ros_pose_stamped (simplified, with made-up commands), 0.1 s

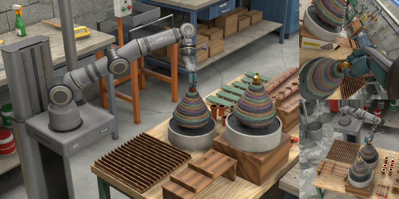R 454 374 261, 0 0 -100, 69 -72 0, 18, tips 12 24 104, 20 54 105, 5 54 105. Base. Camera 1501 -949 1089, -62 63 -47, 73 68 -4
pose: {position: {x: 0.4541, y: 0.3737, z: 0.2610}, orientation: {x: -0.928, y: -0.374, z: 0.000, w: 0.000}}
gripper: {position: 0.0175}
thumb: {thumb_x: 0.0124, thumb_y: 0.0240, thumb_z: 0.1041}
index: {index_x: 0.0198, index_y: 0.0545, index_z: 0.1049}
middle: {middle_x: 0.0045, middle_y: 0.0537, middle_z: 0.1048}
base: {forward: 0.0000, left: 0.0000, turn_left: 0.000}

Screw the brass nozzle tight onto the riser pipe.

pose: {position: {x: 0.4534, y: 0.3726, z: 0.2596}, orientation: {x: -0.931, y: -0.366, z: 0.000, w: 0.000}}
gripper: {position: 0.0030}
thumb: {thumb_x: 0.0151, thumb_y: 0.0424, thumb_z: 0.0980}
index: {index_x: 0.0183, index_y: 0.0459, index_z: 0.1021}
middle: {middle_x: 0.0049, middle_y: 0.0469, middle_z: 0.1019}
base: {forward: 0.0001, left: -0.0001, turn_left: 0.000}
